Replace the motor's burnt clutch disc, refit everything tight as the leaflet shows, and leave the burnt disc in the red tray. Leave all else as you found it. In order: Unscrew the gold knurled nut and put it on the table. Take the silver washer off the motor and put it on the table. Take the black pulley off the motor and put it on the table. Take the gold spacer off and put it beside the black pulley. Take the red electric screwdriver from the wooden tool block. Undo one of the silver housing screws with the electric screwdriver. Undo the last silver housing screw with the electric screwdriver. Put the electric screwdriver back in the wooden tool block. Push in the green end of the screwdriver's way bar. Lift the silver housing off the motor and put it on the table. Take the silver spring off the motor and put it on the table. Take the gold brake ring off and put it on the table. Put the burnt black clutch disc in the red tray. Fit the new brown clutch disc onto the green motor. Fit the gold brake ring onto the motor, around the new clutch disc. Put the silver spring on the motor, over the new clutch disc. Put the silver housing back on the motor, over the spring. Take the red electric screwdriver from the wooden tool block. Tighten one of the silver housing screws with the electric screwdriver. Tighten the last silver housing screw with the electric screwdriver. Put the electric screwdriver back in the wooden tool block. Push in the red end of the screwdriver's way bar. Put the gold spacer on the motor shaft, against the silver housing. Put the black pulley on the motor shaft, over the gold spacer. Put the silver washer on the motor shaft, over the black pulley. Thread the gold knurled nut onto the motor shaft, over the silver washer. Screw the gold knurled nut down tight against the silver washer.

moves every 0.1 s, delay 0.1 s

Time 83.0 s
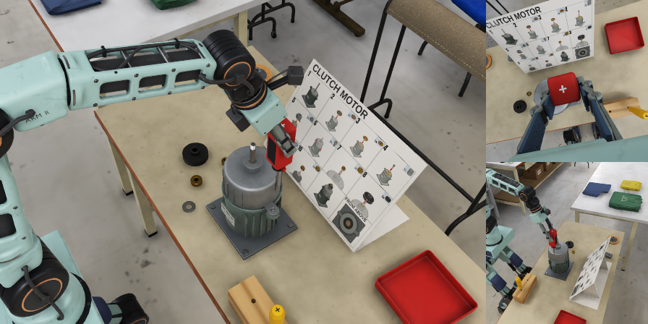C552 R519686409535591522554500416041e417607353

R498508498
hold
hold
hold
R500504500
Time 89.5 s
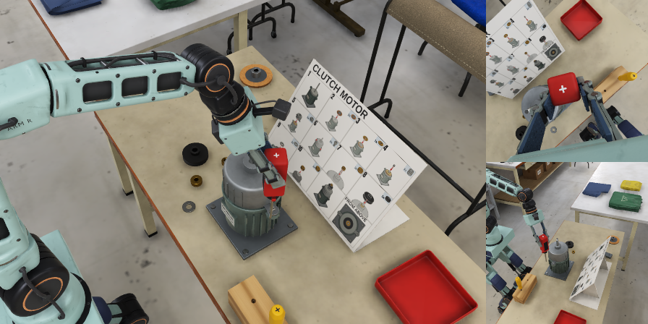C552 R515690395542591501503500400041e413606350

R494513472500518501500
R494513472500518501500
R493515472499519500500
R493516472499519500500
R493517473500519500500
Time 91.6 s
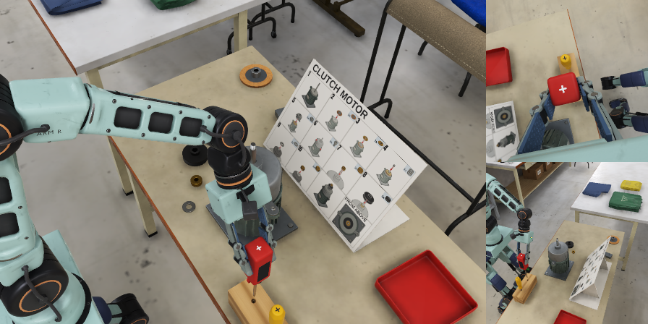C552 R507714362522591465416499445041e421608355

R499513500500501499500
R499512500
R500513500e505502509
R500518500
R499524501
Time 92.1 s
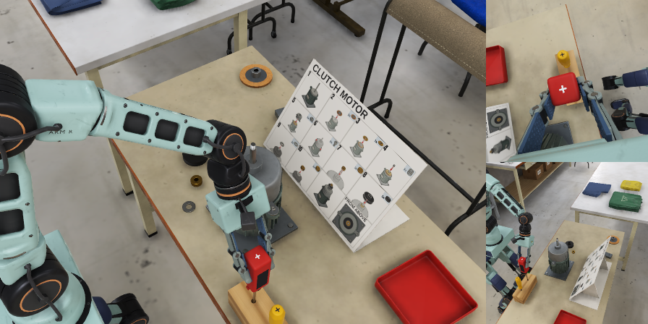C552 R507722362522591464416500446041e424608359

R500531499
R500523500
R500515500
R500510500
R500504500
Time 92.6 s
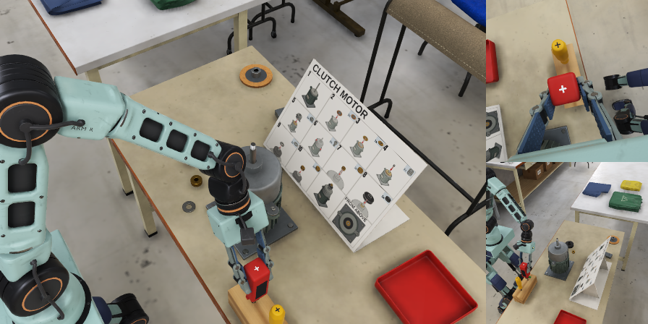C552 R506734362522591464416500446041e430611365

hold
hold
R500501500500500500520
hold
hold
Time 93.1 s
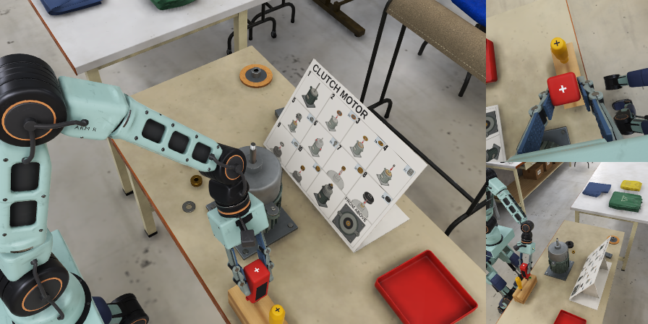C552 R506735362522591465416500446048e430611365

hold
hold
hold
R500503501
R500508501
R500515502500500500515
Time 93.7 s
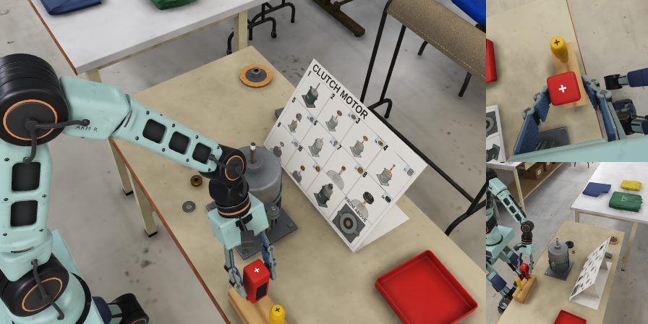C552 R507736362522591465416500446061e431611366

R500521503
R500523503
R500521502
R499519500
R498517499
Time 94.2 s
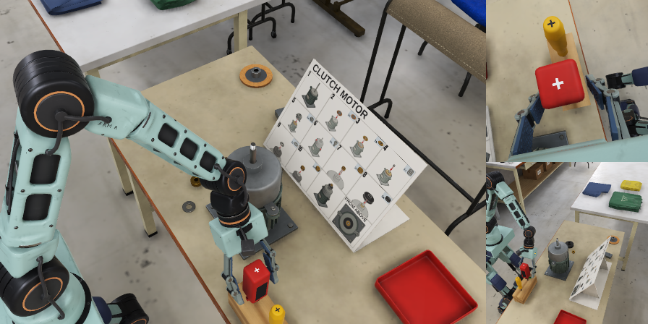C552 R507747363522591464416499446077e437615372

R497513498
R495507497
R494502496
R494500495
R494499496
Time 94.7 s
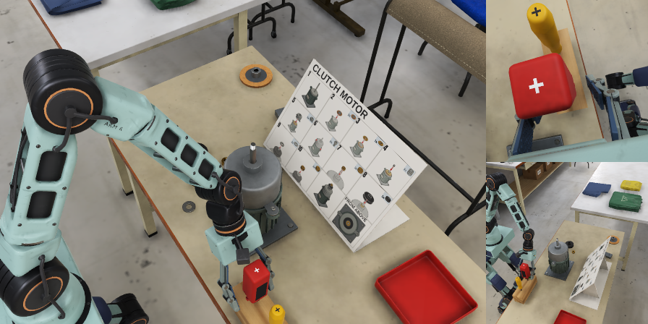C552 R504752362523591465416500446077e439617375

R494500497
R496500498
hold
hold
hold
R504497502
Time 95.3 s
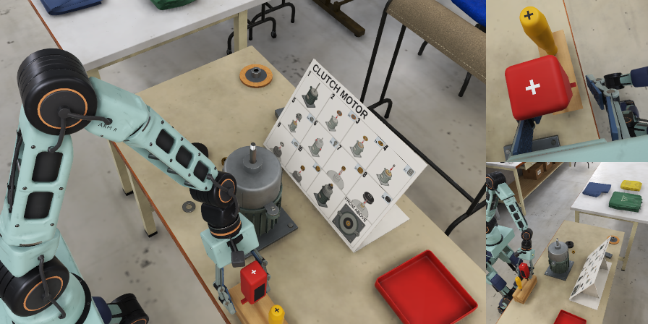C552 R502752360523591465416500446077e437616374

R507491504
R507480505
R505469504
R502458501
R501451500
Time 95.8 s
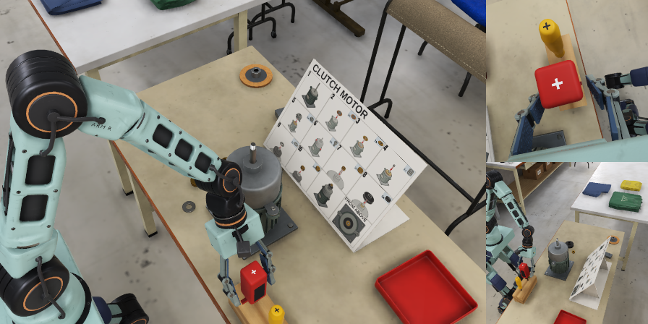C552 R505744362523591465416500446077e434613370

R500451500
R500456500499500500500
R501468500499499500500
R500481501500497501500
R500489503501493502500
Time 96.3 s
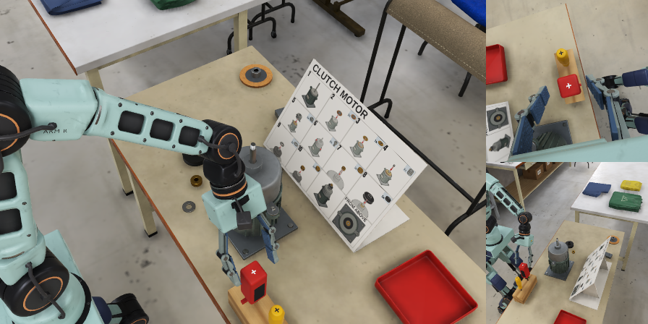C552 R505720362523591465416500445077e421608357

R500491505502488502488
R501488510503485503500
R501486515503483503500
R501483521503482504500
R500481525504482504500
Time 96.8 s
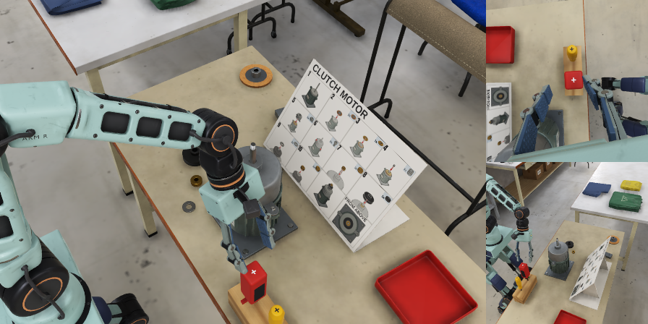C552 R505713367526593474431499428065e416607352

R500481528503483504500
R501480531503482504500
R500480535502482505500
R500481535502482505500
R501482537502482505500
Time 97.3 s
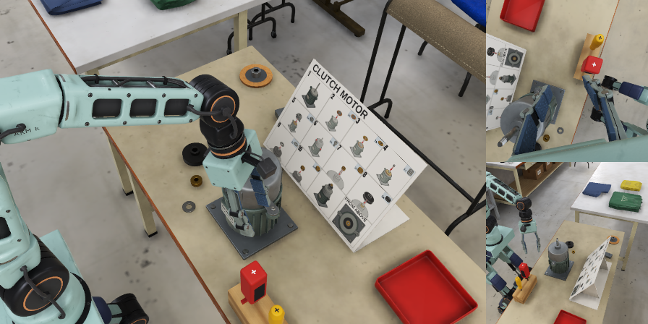C552 R506702383525596488459499409065e415607351

R501482537502482505500
R500484538501482505500
R500487538501482505500
R500490537501483505500
R500492535501483505500
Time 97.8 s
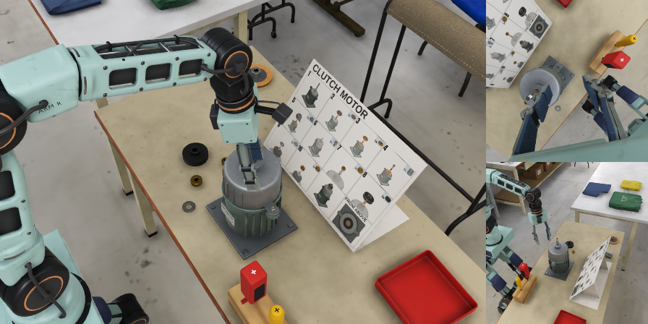C552 R506693403517598498493499400065e421608358

R500496531500482505500
R500500529500482505500
R501505526499482505500
R500510523499482504500
R500516518499482504500
